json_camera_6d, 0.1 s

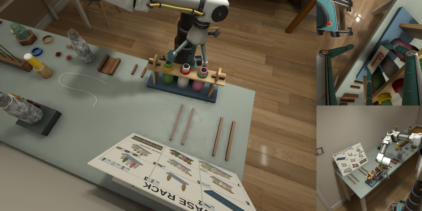R 134 -176 750, -11 58 81, -30 76 -58, 112, tips 0 -62 199, 54 31 200, -54 31 199. Base. Camera 656, -2 -41 -91
{"arm": {"position": [0.134, -0.176, 0.750], "rotation": [0.949, 0.304, -0.086, -0.296, 0.759, -0.580], "gripper": 0.112, "thumb": [0.000, -0.062, 0.199], "index": [0.054, 0.031, 0.200], "middle": [-0.054, 0.031, 0.199]}, "base": [0.000, 0.000, 0.000]}

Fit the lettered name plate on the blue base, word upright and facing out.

{"arm": {"position": [0.133, -0.172, 0.752], "rotation": [0.948, 0.306, -0.087, -0.298, 0.758, -0.580], "gripper": 0.097, "thumb": [0.000, -0.062, 0.199], "index": [0.041, 0.029, 0.199], "middle": [-0.040, 0.029, 0.199]}, "base": [0.000, 0.000, 0.000]}
